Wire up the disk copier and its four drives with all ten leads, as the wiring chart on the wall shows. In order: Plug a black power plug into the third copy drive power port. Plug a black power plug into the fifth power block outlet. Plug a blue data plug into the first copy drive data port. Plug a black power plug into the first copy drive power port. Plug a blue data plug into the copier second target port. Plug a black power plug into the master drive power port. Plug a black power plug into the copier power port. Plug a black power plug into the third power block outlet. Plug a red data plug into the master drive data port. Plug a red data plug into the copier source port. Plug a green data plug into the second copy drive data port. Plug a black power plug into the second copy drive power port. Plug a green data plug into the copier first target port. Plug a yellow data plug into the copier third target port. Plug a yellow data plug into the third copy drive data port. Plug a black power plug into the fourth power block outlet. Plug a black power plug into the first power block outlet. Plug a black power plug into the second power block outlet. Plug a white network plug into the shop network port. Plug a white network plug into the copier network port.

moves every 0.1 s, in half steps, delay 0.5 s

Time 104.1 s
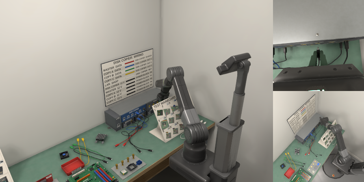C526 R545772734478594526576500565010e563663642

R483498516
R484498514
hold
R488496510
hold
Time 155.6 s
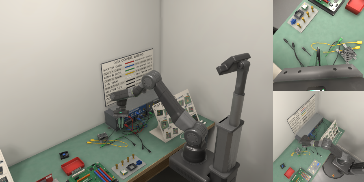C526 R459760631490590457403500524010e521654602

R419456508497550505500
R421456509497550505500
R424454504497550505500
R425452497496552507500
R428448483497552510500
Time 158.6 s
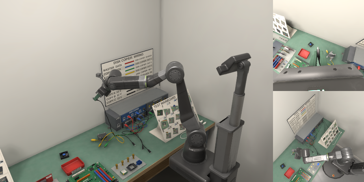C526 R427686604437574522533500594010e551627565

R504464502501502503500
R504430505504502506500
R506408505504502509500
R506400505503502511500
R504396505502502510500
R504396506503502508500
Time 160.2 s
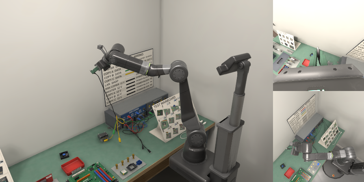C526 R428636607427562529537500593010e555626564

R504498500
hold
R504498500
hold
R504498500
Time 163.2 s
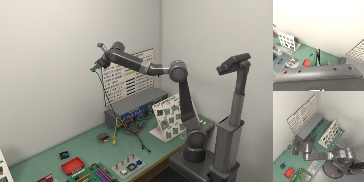C526 R428636607427562529537500593010e556626564

hold
hold
hold
hold
R519478489501500503500
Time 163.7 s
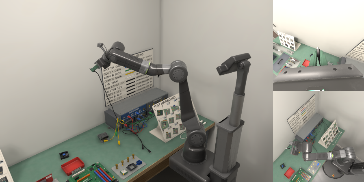C526 R428636607427562529537500593010e556626564

R535458480503502504500
R546448476503502504500
R543450477
R540450480501500503500
R541450478500502504500
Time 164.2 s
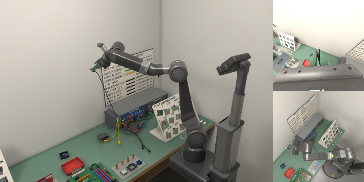C526 R429635606427561529537500593010e557625564

R541450478500502504500
R541450476503500504500
R541452478503500504500
R537456481
R523474490
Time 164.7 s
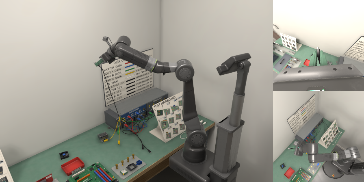C526 R440621600425559531538500592010e566623561

R508490497
hold
hold
hold
hold
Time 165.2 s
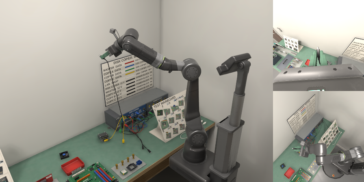C526 R449610594424556532539499592010e572622560

R502500501
hold
hold
hold
hold
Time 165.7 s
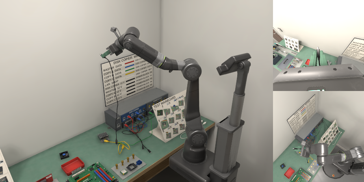C526 R449610594424556532539499592010e572622560

hold
hold
hold
hold
hold
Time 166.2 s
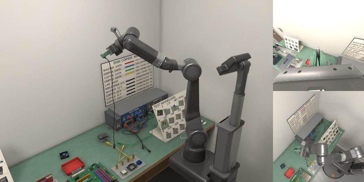C526 R449610594424556532539500592010e572622560

hold
hold
hold
hold
hold
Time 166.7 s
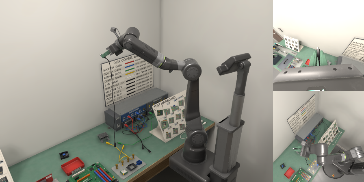C526 R449610594424556532539500592010e572622560

hold
hold
hold
hold
hold
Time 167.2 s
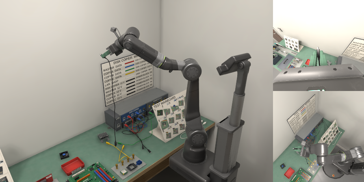C526 R449610594424556532539500592010e572622560

hold
hold
hold
hold
hold
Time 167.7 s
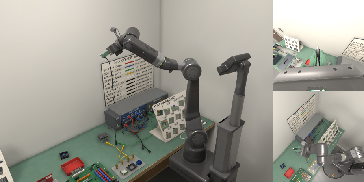C526 R449610594424556532539500592010e572622560

hold
hold
hold
hold
hold
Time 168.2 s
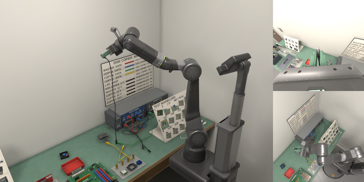C526 R449610594424556532539500592010e572622560

hold
hold
hold
hold
hold
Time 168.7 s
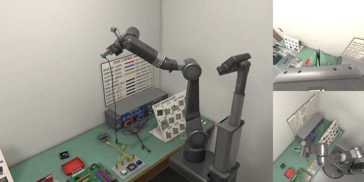C526 R449610594424556532539500592010e572622560

hold
hold
hold
hold
hold
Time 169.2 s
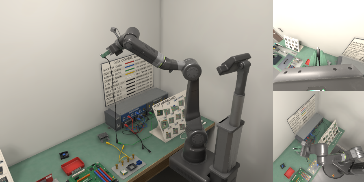C526 R449610594424556532539500592010e572622560

hold
hold
hold
hold
hold
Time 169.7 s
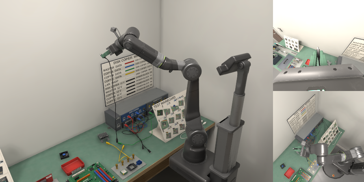C526 R449610594424556532539500592010e572622560

hold
hold
hold
hold
hold
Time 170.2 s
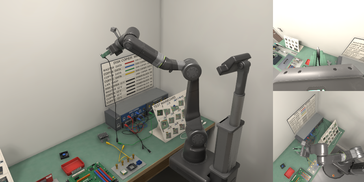C526 R449610594424556532539500592010e572622560

hold
hold
hold
hold
hold
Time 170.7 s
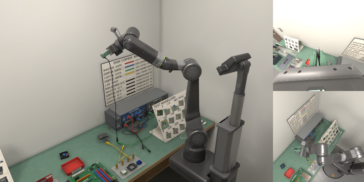C526 R449610594424556532539500592010e572622560

hold
hold
hold
hold
hold
hold
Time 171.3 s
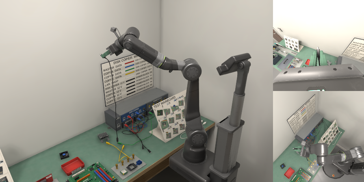C526 R449610594424556532539500592010e572622560

R500504527500502500500
R496510552500504500500
R494514564498506499500
R495514563
R496514561499504497500
R498512560499506497500
R496512561499506497500
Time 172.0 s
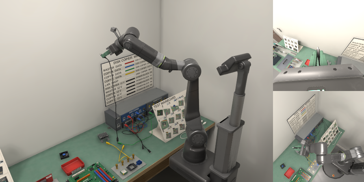C526 R448611601425556533540500592010e571622561

R496512561
R496514561498504499500
R497512559498506499500
R497514559499506497500
R497516559499506497500
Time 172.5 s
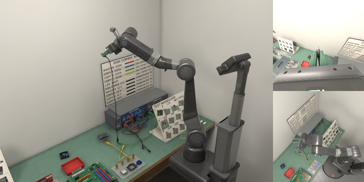C526 R446615618427559536544500590010e565623565

R497524559499506497500
R499538554499504497500
R504556540498504495500
R506572528496506494500
R514582521495506493500
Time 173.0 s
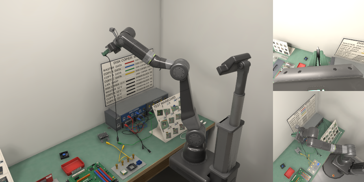C526 R445619633430560538548501588010e557625570

R525588522496506491500
R541586530494508490500
R554584539494508490500
R563584548494508490500
R568582551492510489500
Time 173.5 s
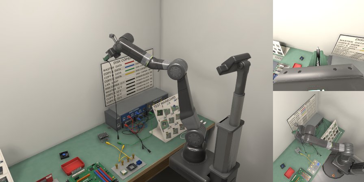C526 R445637644435565539552500585010e557626573

R568580551492510489500
R567580550492510489500
R567580550492510489500
R567582550492508489500
R566582552492508489500
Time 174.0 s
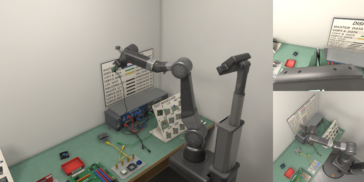C526 R459660655444573540558501581010e563624573

R561574547494510490500
R540544527496506494500
hold
R504500497
R501498498
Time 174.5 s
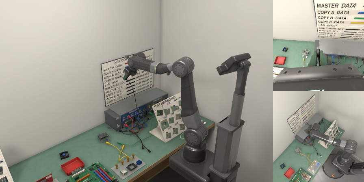C526 R477683669455581538565501576010e564625578

hold
R515516510499502497500
R540550532496506495500
R558574548492506494500
R565582554493506492500
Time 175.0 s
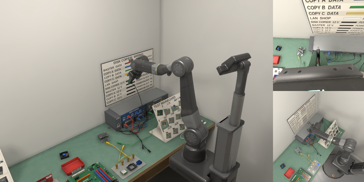C526 R482689673458583537567500574010e564625580

R562582554495506493500
R560580553495506493500
R560580553495504493500
R558580553496504495500
R558580554496504495500
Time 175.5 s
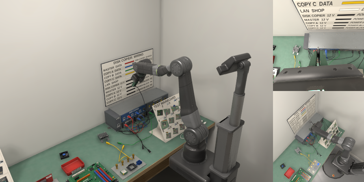C526 R493704682463586535570501572010e562627586

R558580554496504495500
R558580554496504495500
R558580553496504495500
R558580553496504494500
R558580554496504494500
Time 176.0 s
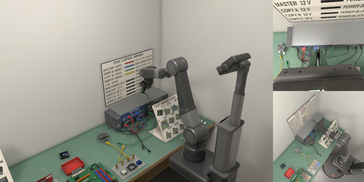C526 R509726697469590531573501569010e559633602

R554580553497504496500
R550580551497504496500
R544580545500502500500
R533580537504500502500
R524580528505500503500
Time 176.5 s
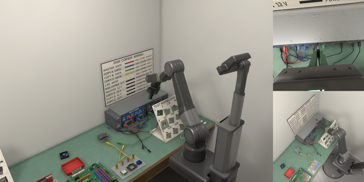C526 R525749713475593528575500566010e558644620

R519578523506502505500
R518574518508502506500
R518568514
R512552508504500502500
R505528503
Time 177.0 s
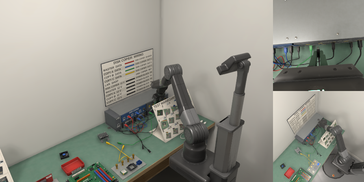C526 R536772725475592529576501565010e559658637

R501510498
R499504497
hold
hold
hold
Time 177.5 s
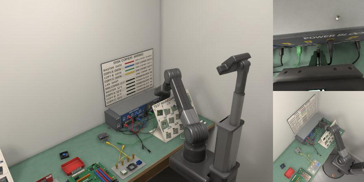C526 R539788729472590533577500564010e560667645

hold
hold
R498498495
hold
hold
R499498497
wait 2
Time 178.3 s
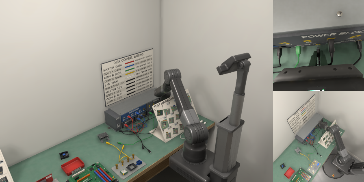C526 R539789729472590533577500564010e559668645

R502494501
R500492504500498500500
R496494507
R494496508
R487498511
R484498514
R483496516
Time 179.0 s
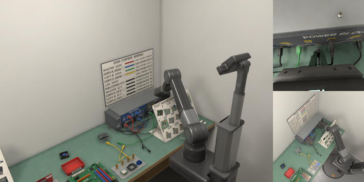C526 R539788729472590532576501565010e560668645

R483496516
R483498516
R487498511
hold
hold
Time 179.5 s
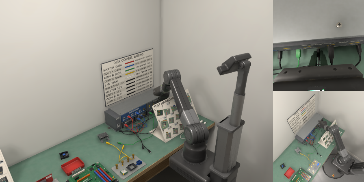C526 R537788731473591531576501565010e558670646

R495496502
R501496494
R502496492
hold
R501496494
hold
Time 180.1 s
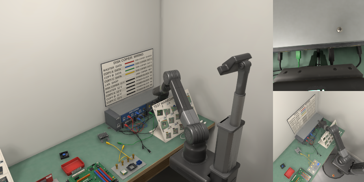C526 R537788732473591531576501565010e558670646

R501496494500500500510
R500496496
R497496496
hold
R498498499
hold
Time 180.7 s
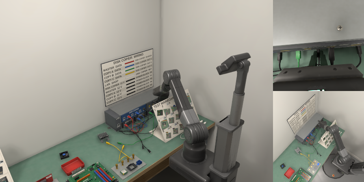C526 R537788732472590533576500565010e558669646

hold
hold
hold
R509466487504498502500
R520432474
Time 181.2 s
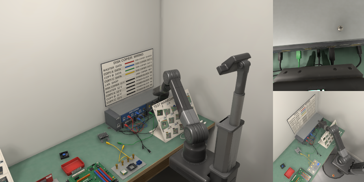C526 R536788732472590532576500565020e558670646

R521410468497496496500
R509410464488492489506
R479430449486492488500
R451456434491494491500
R432478427494494495500
R426492426497496496500
R424500425498496499500
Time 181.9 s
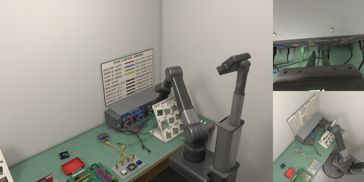C526 R540773727472591531575500567020e562657637

R422498424498496499500
R423498427498498499500
R423498427498496499500
R423500427498496499500
R425498428498496499500
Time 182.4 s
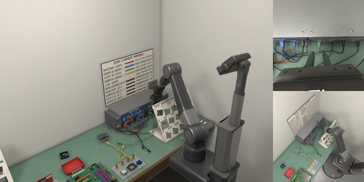C526 R524765709477594524571500570026e553649625

R426498426498496499500
R426498426498496499500
R428502422498494499500
R432502418497494496500
R441504413497490496500
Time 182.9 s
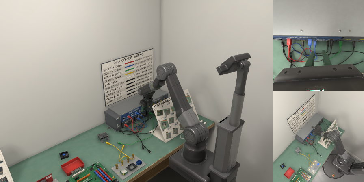C526 R503765690477595521569500573026e543646614

R447508410497488496500
R454510406496486495500
R458510402494484495500
R460512403496482495500
R460514403496482495500
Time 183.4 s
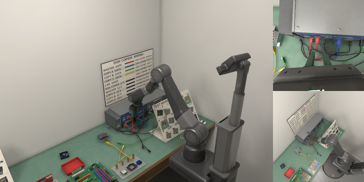C526 R481766666479596518564499577026e534645603

R463524407496484495500
R467536416496486495500
R472550432497490496500
R478554446497492496500
R488538467
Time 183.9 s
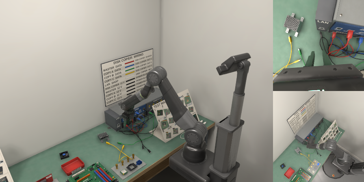C526 R469769643481597513553499585026e526645591

R496516487
R502504496
hold
hold
hold
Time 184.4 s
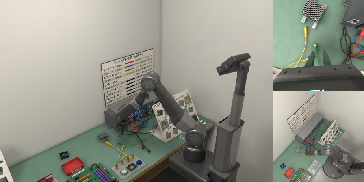C526 R460782623485599508544500590026e516651585

hold
hold
R504498502
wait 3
R489516487500494500500
R474532476500490500500
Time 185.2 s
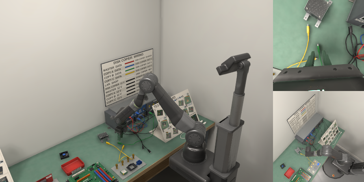C526 R460783623484598508544500590026e516651585

R477540479500492500500
R491536491
R500522496
R503508499
R503502499
hold
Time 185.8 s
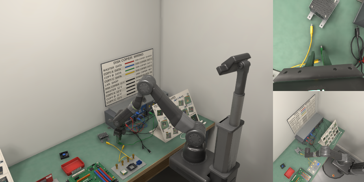C526 R456789620484599507539500592026e511656584

R504500502
R506500505
R508500511
R509502514
R510506516
